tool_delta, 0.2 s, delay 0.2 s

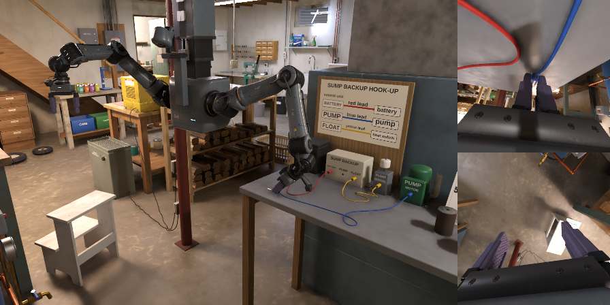R -757 295 1529, 0 100 -7, -100 0 -2, 94. L 209 634 1377, -47 77 44, -68 0 -73, 13. Base. Camera 653, 0 31 95, 100 1 0

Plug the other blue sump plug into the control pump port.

L484490471508502508487 B500500500
